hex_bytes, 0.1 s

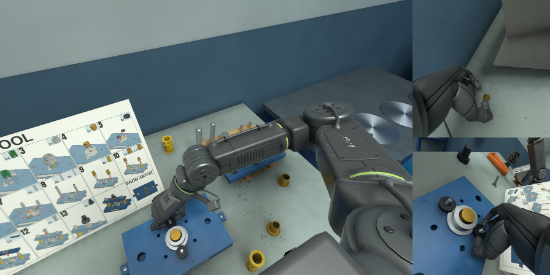R -93 521 195, -1 100 0, -88 -1 -48, 13, tips 14 21 91, 15 56 91, 5 38 53, -8 36 47, -19 35 43. L -632 545 182, 0 100 0, -5 0 -100, 17, tips 14 -18 91, 14 -59 92, 5 -36 62, -8 -34 56, -18 -32 50. Base. Head -27 46. Camera 555, 0 72 69, 100 0 0

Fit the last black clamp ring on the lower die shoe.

7FD7FE7ED800800800D1B8007ED8058008168068008008008008008008008008007FF80283A7FE801837DDC800800800800811800800800800800800800800800800800800800800800
